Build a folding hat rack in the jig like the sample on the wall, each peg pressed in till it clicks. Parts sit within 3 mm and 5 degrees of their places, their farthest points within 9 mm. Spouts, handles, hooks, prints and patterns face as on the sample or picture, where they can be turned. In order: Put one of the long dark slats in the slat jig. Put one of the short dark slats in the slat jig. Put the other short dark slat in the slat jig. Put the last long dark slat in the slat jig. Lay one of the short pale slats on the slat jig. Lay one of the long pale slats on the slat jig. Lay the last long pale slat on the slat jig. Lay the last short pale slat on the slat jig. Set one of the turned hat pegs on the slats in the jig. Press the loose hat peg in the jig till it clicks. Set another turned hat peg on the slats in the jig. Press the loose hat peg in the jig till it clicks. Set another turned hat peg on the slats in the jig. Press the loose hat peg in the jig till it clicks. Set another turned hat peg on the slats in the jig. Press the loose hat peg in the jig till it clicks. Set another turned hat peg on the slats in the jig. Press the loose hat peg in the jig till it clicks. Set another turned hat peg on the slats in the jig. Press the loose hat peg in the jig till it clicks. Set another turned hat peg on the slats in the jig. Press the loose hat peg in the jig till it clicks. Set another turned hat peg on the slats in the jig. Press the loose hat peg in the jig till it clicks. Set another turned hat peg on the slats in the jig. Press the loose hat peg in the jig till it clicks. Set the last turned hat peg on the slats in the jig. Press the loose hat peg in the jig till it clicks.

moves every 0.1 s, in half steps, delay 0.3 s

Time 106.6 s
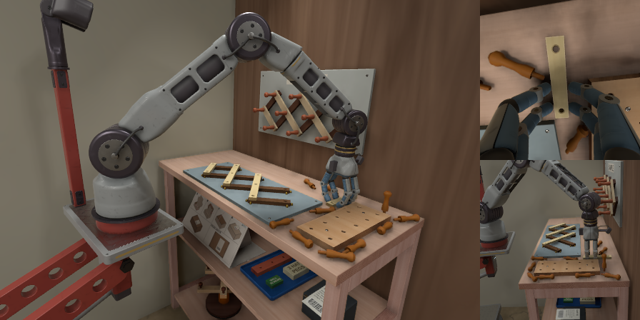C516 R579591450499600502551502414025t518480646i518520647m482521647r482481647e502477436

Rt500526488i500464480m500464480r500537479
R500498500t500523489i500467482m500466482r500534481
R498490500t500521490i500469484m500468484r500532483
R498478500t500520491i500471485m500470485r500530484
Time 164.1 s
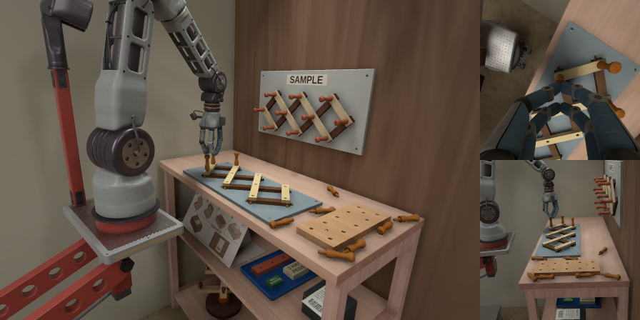C516 R473566499499600500540500592000t519495647i518507647m482506646r482494646e434442439

R500530498t500508497i500492497m500492497r500507497
R500530498t500509497
R499534496
R499534496r500508497
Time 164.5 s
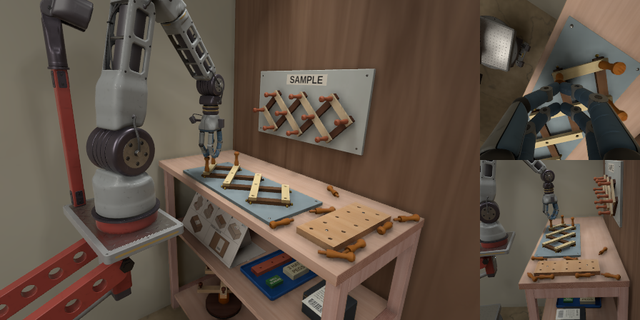C516 R473568499500600501540499592000t519494646i518506645m482507646r482494646e434442440

Rt500508498i500490498
R499534496495502497500
hold
hold
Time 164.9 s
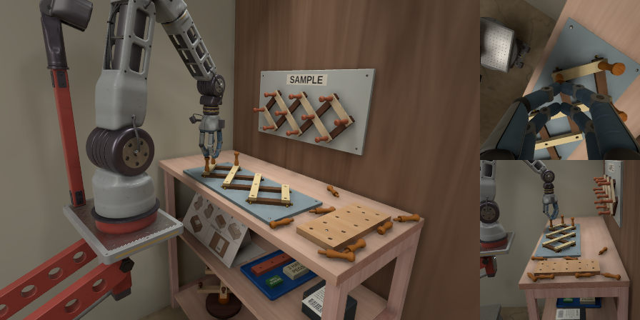C516 R473568499499600502540499592000t519496646i518508645m482506646r482494646e435442441

R499526492
R496518490t500504499i500492499m500495498r500505498
R496506490t500497500i500498500m500501499r500499499
R499492492t500493500i500503501m500504500r500495500
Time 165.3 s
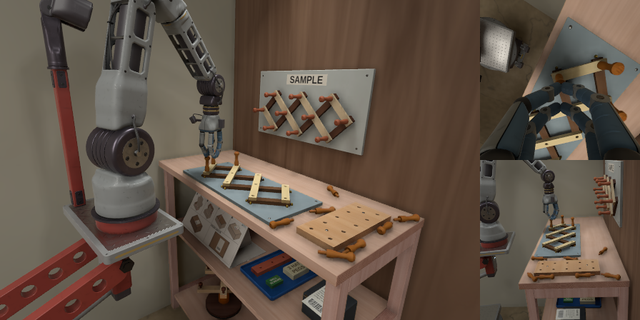C516 R473568499500600502541499591000t519497646i518509646m482506646r482494646e435442440

R506488489496504501500m500504500
R514490484498508500500m500503501
R531494465496520503500
R548496446495530505500
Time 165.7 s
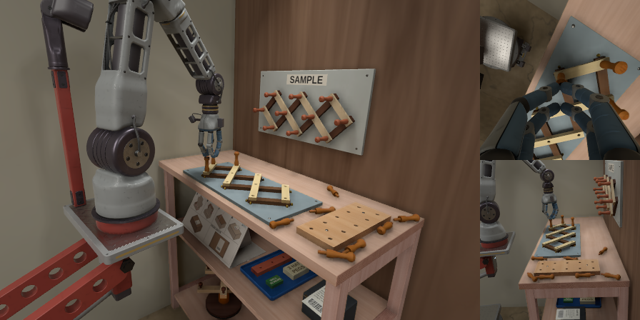C516 R473567497500600500542500591003t519490647i518510646m482509646r482491646e434442439

R567502427493542507500
R577506411489550508500
R582508406487552508500
R584510404487552508500
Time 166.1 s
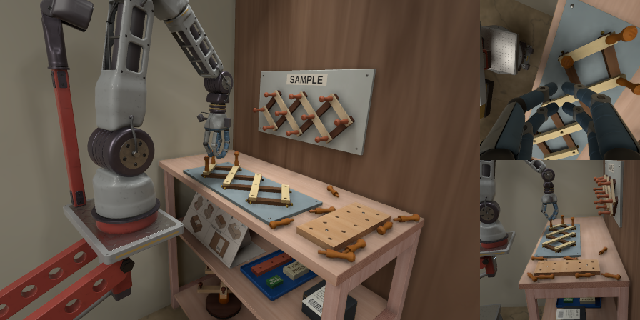C516 R482566486496600497560505580006t519489647i518511647m482511647r482489646e436442436

R584510404487552506500
R584510404485552504500
R584510406482552503500
R586510403482552503500
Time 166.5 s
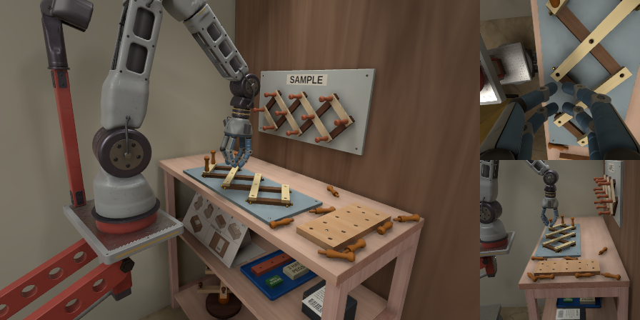C516 R500568465487599492585516550006t519489647i518511647m482511647r482489646e446444435

R584510404480552503500
R584510404480552503500
R586510405478552501500
R586510403478550500500
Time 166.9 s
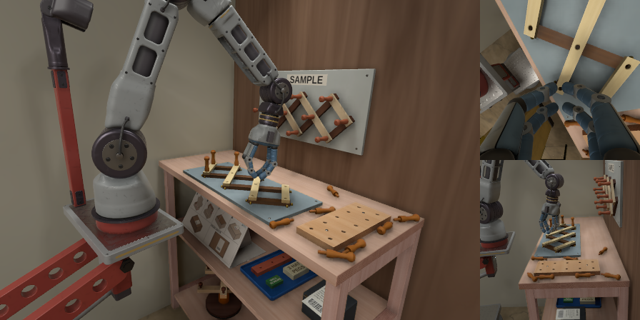C516 R515569446480597487596522516006t519489647i518511647m482511647r482489646e457446434

R584512406476550500500
R584510404476550500500
R584512406475548498500
R584510406473548498500
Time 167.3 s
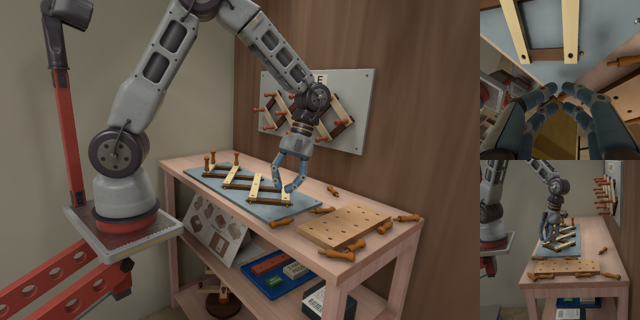C516 R535572422471594481593523470006t519489647i518511647m482511647r482489646e478456427

R584512406473548498500
R581512408473546496500
R568516420475538496500
R555518437479530497500
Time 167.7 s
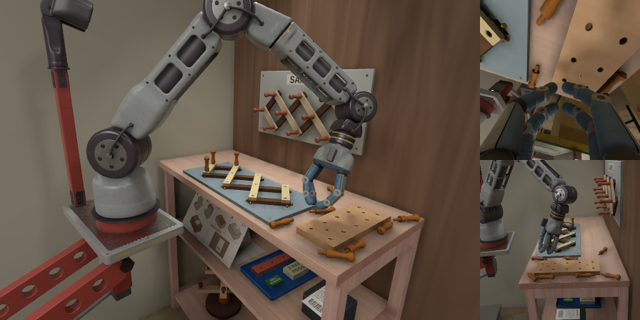C516 R552574400463590476574513434006t519489647i518511647m482511647r482489646e495469419

R536518460486520498500
R521514478492510499500
R509508493
R502504498
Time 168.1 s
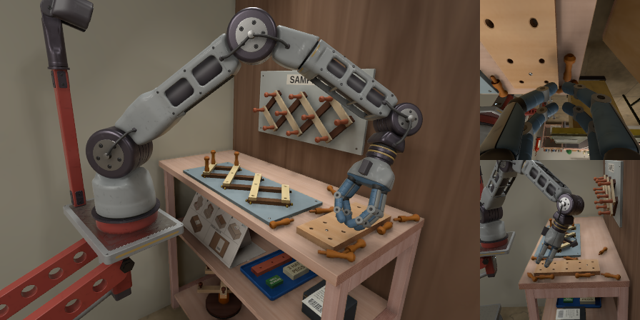C516 R564577386458587473556501417006t519489647i518511647m482511647r482489646e506481413

R500502500500500498500
hold
hold
hold
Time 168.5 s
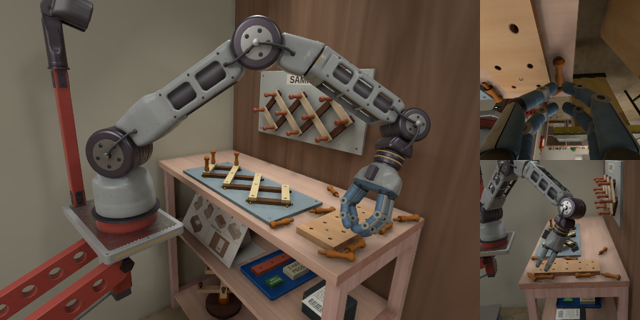C516 R565578385458586472555500417006t519489647i518511647m482511647r482489646e507483412

hold
R500506500
R500514500
R500522502
R500524502
R500522500
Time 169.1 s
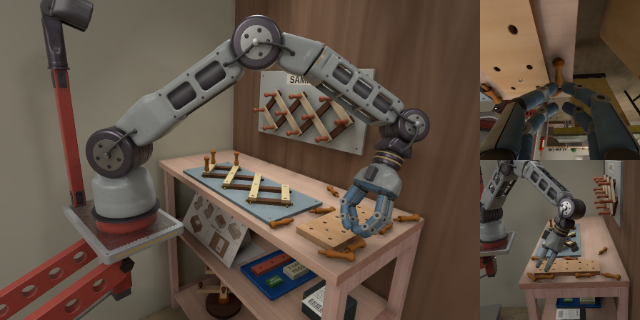C516 R565579385458587472555500417006t519489647i518511647m482511647r482489646e507483412

R500520500
R500514500
R502508500
R508504501
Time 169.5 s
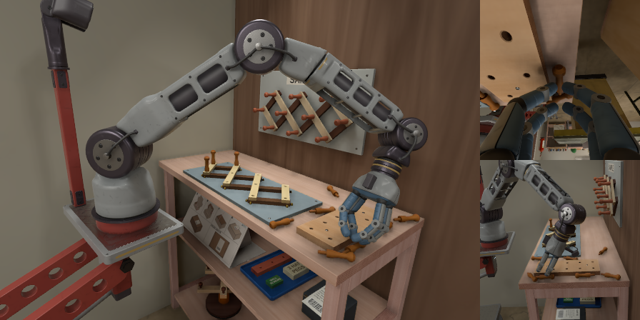C516 R565585385458587472555500417006t519489647i518511647m482511647r482489646e509485412

R514504502
R516502501
R516502501
R512500500
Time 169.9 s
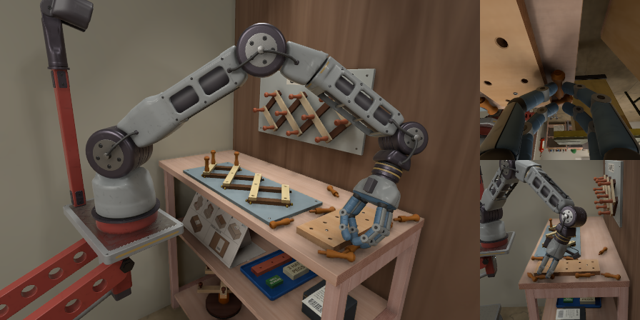C516 R567586385458587472555500417006t519489647i518511647m482511647r482489646e510487412

hold
R502500500
hold
hold
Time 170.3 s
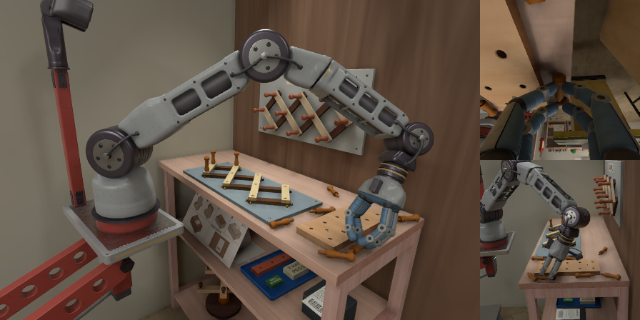C516 R569586385458587472555500417006t518489647i518511647m482511647r482489646e512489412

hold
Rt500496500i500503500m500503500r500496500
Rt500492500i500507500m500507500r500493500
Rt500494500i500506500
hold
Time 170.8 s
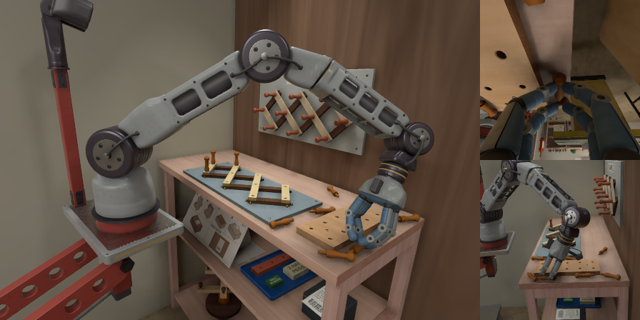C516 R569586385458587472555500417006t518489647i518511647m482511647r482489646e512489412

hold
hold
hold
hold
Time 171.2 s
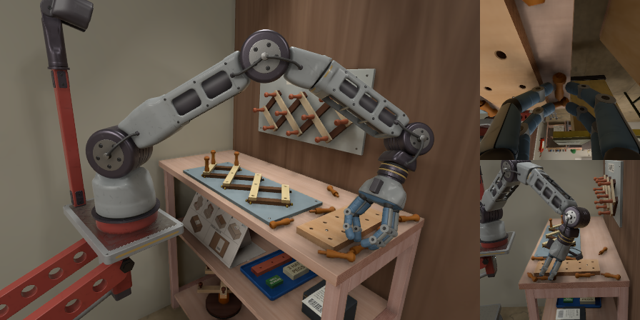C516 R569586385458587472555500417019t518482647i518517647m482518647r482483646e512489412

R500500500498500502500
R502500500495500507500
R502504500493500509500
R502510500493500509500
R502510500495500507500
R502510500
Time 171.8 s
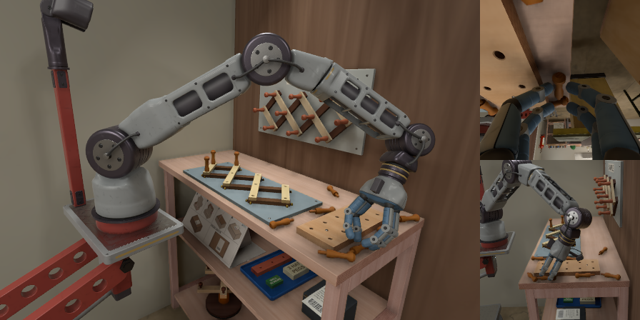C516 R570586385455584470555500417019t518482647i518517647m482518647r482482646e514492413

R500506498
hold
hold
hold
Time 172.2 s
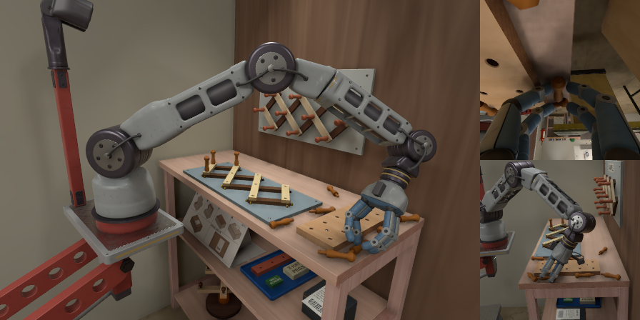C516 R570588385452582468555499417019t518482647i518517647m482518647r482482646e515495413

R498500500500502500500
R498500498500504502500i500501500
R498500498500504502500
R498502498500504500500
hold
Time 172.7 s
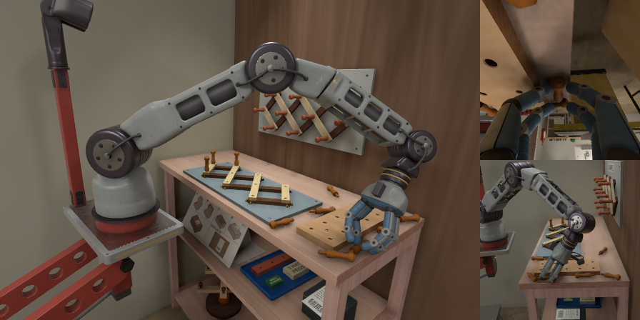C516 R569588385451582469554500416019t518482647i518517647m482518647r482482646e516496413

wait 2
Rt500503500i500497500m500496500r500503500
R500502500t500505500i500495500m500494500r500505500
Rt500505500
Rt500505500i500495500m500495500r500505500
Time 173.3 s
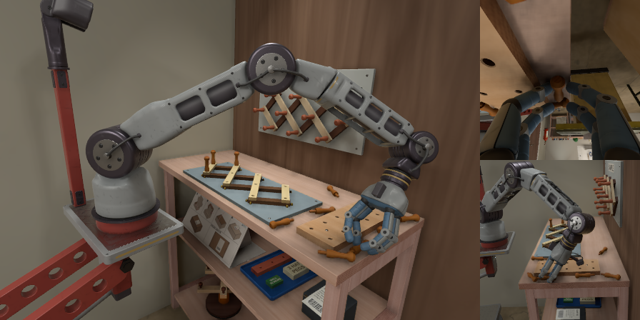C516 R569588384451582470552500415019t518482647i518517646m482518647r482483646e516496413

Rt500502499i500497499m500496499r500503499
Rt500507497i500489496m500489496r500510496
Rt500512495i500482492m500483492r500516493
Rt500513494i500480491m500483491r500516492
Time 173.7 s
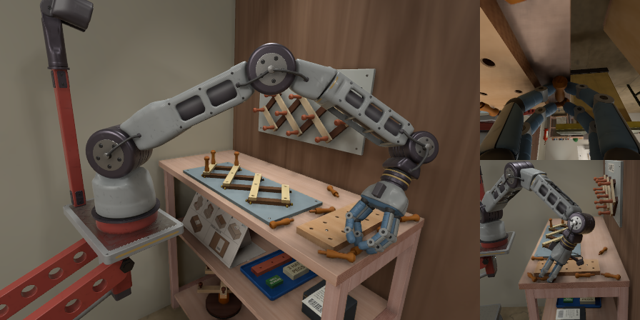C516 R569588384451582470552500415010t518487647i518514647m482511647r482488647e516496413

R500496500t500509497i500486495m500492496r500508497
R500488500t500505498i500491497m500497499r500503499
R499476504502498502500
R493468509505496503500
